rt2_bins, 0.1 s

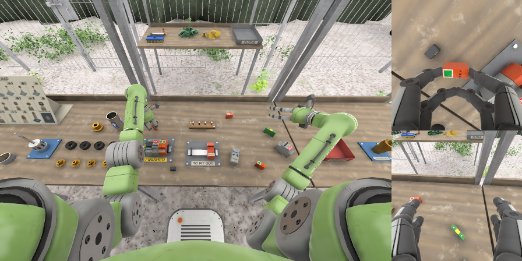R 590 -465 213, 81 7 -58, 9 -100 0, 126, tips 18 -74 147, 18 74 147, -18 74 147, -18 -74 147. L 603 273 62, 0 0 -100, -76 -65 0, 37, tips 19 24 145, 18 -29 146, -18 -5 139, -18 4 139. Base. Head 0 54. Camera 107 -1 716, 58 0 -81, 0 -100 0

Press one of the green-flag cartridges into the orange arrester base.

0 128 128 128 128 128 128 0 128 128 128 128 128 128 128 128 128 128 128 128 128 128 133 128 128 128 209 128 128 128 128 128 128 128 128 128 128 128 128 128 128 128 128 128
